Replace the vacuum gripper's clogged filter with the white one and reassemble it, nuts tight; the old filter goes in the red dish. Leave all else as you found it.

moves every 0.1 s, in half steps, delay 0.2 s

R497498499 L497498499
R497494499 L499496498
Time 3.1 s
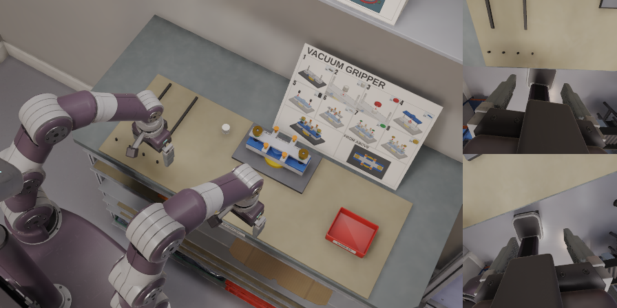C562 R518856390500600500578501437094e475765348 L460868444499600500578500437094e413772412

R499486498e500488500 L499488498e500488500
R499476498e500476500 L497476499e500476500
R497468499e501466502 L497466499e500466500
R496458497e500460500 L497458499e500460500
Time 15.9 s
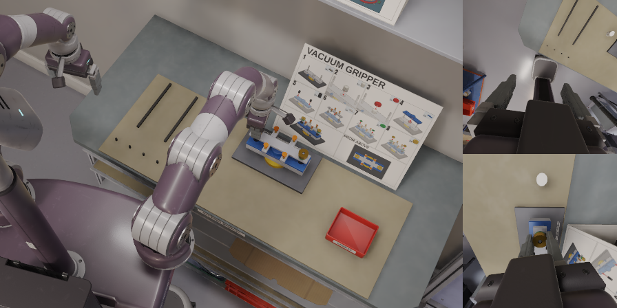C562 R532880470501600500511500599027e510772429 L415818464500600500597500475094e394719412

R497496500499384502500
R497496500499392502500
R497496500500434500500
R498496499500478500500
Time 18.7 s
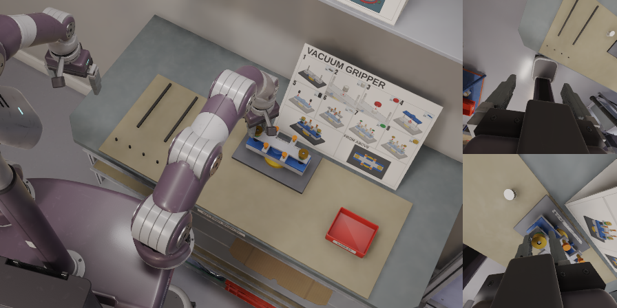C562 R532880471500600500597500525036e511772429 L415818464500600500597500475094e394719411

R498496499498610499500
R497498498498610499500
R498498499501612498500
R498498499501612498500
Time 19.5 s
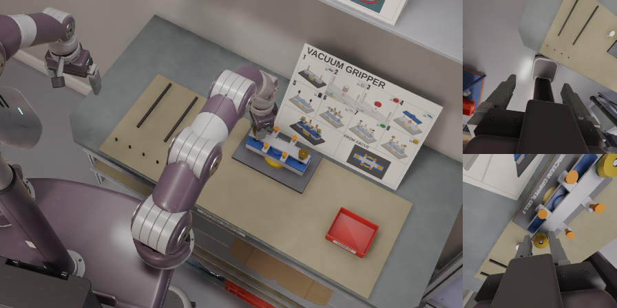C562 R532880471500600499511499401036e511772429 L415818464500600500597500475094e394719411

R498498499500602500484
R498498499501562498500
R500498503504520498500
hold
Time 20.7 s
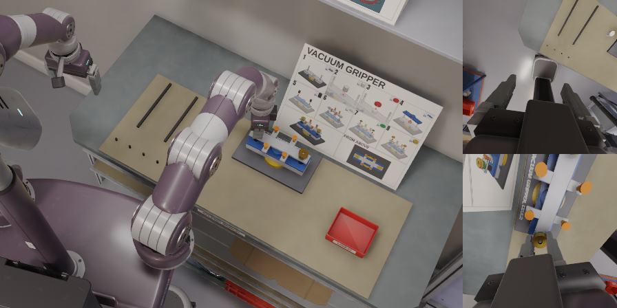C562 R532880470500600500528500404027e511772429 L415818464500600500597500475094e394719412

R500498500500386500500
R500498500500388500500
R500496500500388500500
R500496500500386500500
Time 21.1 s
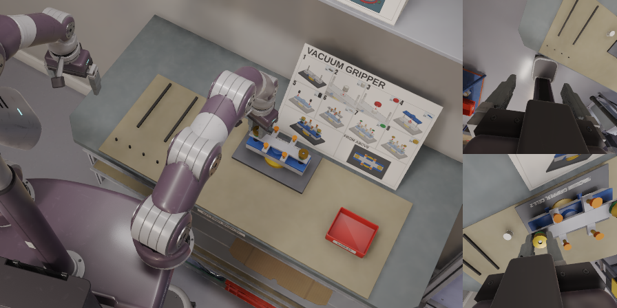C562 R532880470500600500586500449027e510772429 L415818464500600500597500475094e394719412

R500496500499386502500
R500496500499386502500
R500496500500386500500
R502496501502388501500
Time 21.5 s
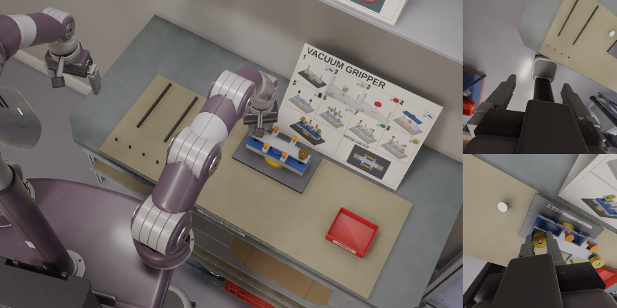C562 R532880470500600499591500542027e510772429 L415818464500600500597500475094e394719412

R502496501502388501500
R502496501500386500500
R502496501500386500500
R502496501500388500500
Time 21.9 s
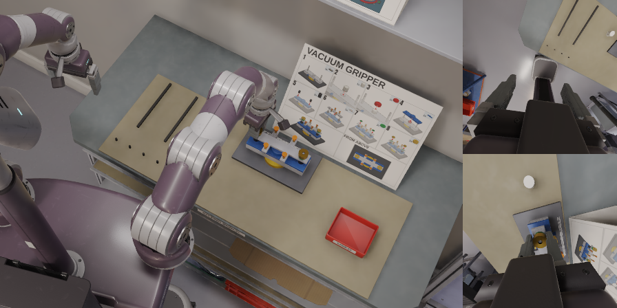C562 R532880470500600500528500596027e510772429 L415818464500600500597500475094e394719412

R502496501500388500500
R502496501500386500500e503496505 Le502502501
R502496501500394500500
R502496501500434500500
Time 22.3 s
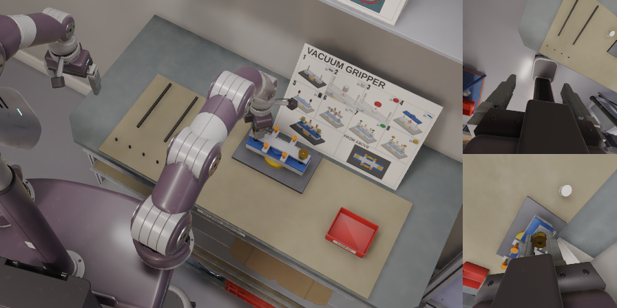C562 R532880470500600500446500584027e511771429 L415818464500600500597500475094e394720412

hold
hold
hold
R498498499500500500500
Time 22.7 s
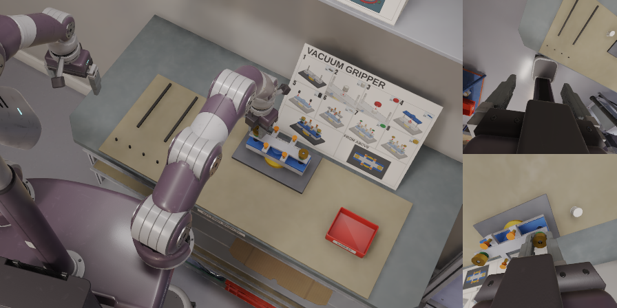C562 R532880470500600500425500566027e511771429 L415818464500600500597500475094e394720412

hold
hold
hold
R498498499500500500500
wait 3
R498498499500500500510
R498498499500500500509
hold
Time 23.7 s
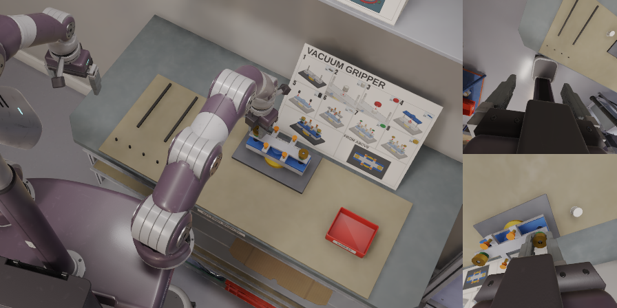C562 R532880470500600500425500566037e511771429 L415818464500600500597500475094e394719411

hold
R498498496500508500500
R498496499501548498500
R500496503501590498500
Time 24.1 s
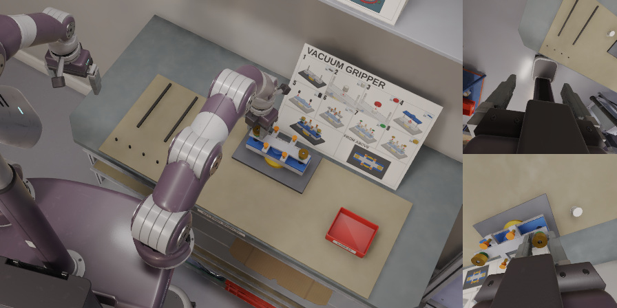C562 R532880470500600500427500568036e511771429 L415818464500600500597500475094e394719411

R499498502500608500500
R500498500500610500500
R500498497501610498500
R498498496501612498500
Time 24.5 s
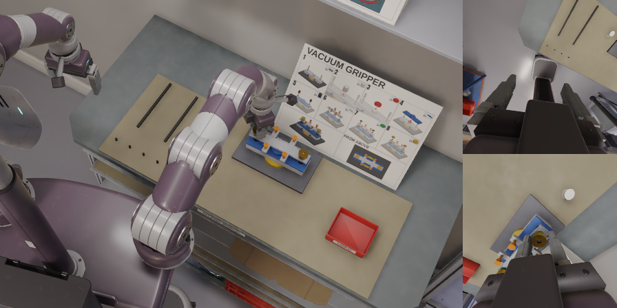C562 R532880471500600500484500599036e511771429 L415818464500600500597500475094e394719411

R497498498500610500500
R498498499500610500500
R498498499500610500500
R498498499500610500500
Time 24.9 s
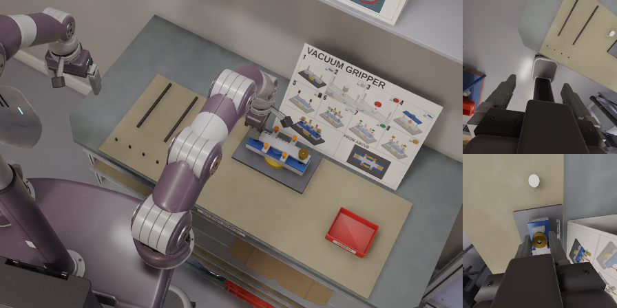C562 R532880471500600500572500570036e511771429 L415818464500600500597500475094e394719411

R498498499500610500500
R500498497500610500500
R498496496500610500500
R497496498500612500500
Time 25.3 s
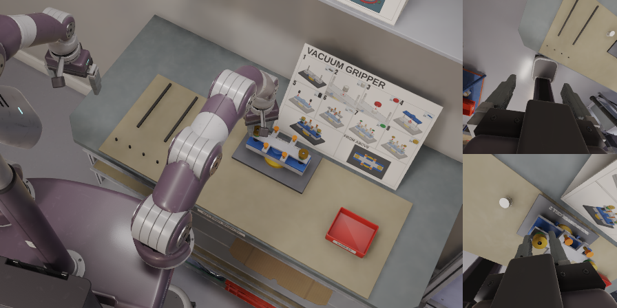C562 R532880471500600500600500502036e511772429 L415818464500600500597500475094e394719411

R498498499501612498500
R498498499501610498500
R498498499500610500500
R498498499500610500500
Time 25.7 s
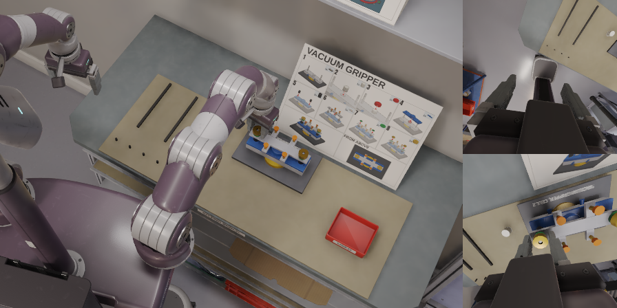C562 R532880471500600500558500419036e511771429 L415818464500600500597500475094e394719411

R498498499500610500500
R498498499500610500500
R498498499501610498500
R498498499501600498484
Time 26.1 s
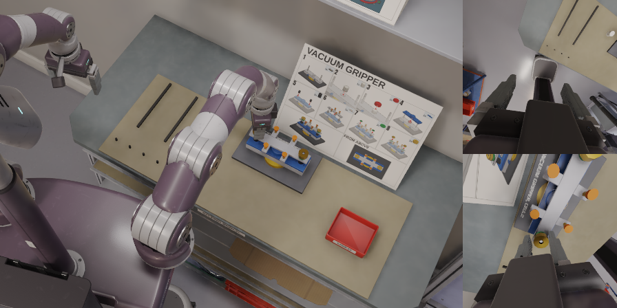C562 R532880471499600500487500401036e511772429 L415818464500600500597500475094e394719411

R497498498500558500500
hold
hold
R500498500500488500500
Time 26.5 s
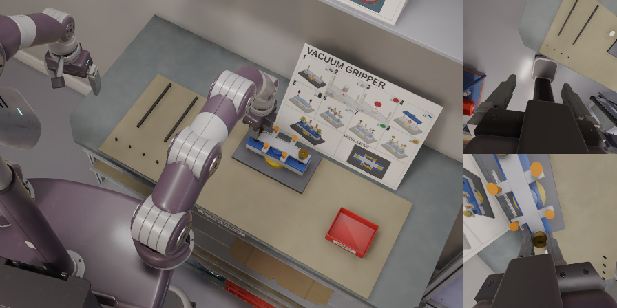C562 R532880470500600500435500424027e511772429 L415818464500600500597500475094e394720411

R500496500500448500500
R500496500500406500504
R500496503500390500500
R500496503500388500500
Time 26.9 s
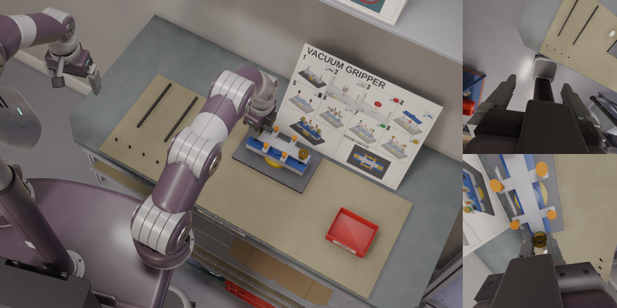C562 R532880470500600500458500409027e510772429 L415818464500600500597500475094e394720412

R500496503500386500500
R500496503499386502500
R500496503499386502500
R500496503500388500500
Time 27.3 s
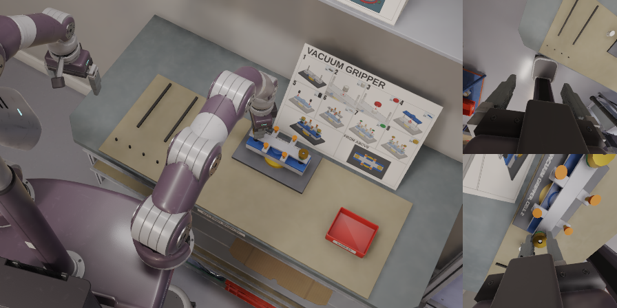C562 R532880470500600500541500409027e510772429 L415818464500600500597500475094e394720412

R500496503502388501500
R500496503502386501500
R500496503502386501500
R500496503502386501500
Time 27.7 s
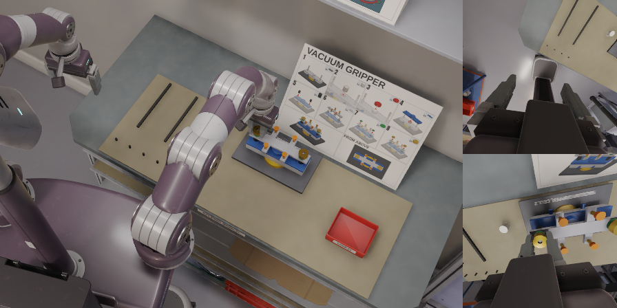C562 R532880470500600499598500481027e510772429 L415818464500600500597500475094e394720412

R500496503502386501500
R500496503502388501500
R500496503502388501500
R500496503502386501500
